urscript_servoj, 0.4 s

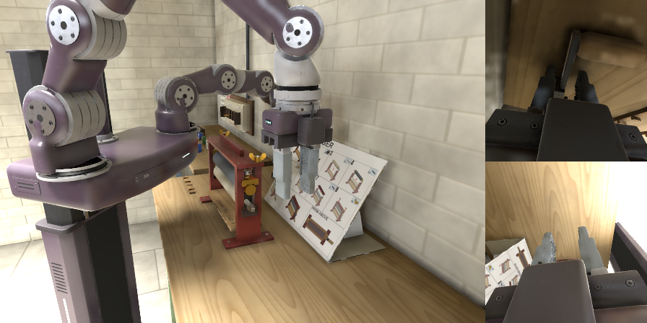R joints -4 28 1 99 0 51 50, 481 -155 313, 2 0 -100, -72 -70 -1, 34. L joints 57 76 9 60 -32 39 -65, 273 652 22, -27 19 -94, -56 -83 -1, 30. Torso joints 792. Base. Camera 555 -605 499, -32 90 -30, 94 34 -1
servoj([-0.0764, 0.4872, 0.0225, 1.7281, 0.0006, 0.8856, 0.8762]) # right
rq_move(162) # right
servoj([0.9946, 1.3248, 0.1489, 1.0538, -0.5603, 0.6784, -1.1367]) # left
rq_move(173) # left
set_torso([0.792])
set_base([0.000, 0.000, 0.0000])

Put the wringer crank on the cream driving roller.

servoj([0.9950, 1.3352, 0.1462, 1.0437, -0.5595, 0.6797, -1.1383]) # left
rq_move(254) # left
set_base([0.000, 0.000, 0.0001])
